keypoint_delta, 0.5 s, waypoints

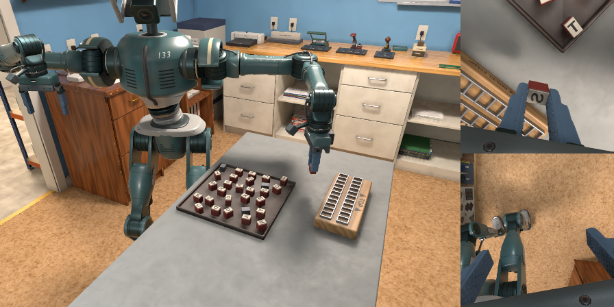R -609 412 1014, 0 100 0, -100 0 9, 110. L 248 529 847, 1 100 2, -3 -2 100, 23. Base. Camera 1488, 0 50 87, 100 1 0

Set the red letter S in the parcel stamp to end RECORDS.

R500500500 L627501512475501476528500522 B500500500
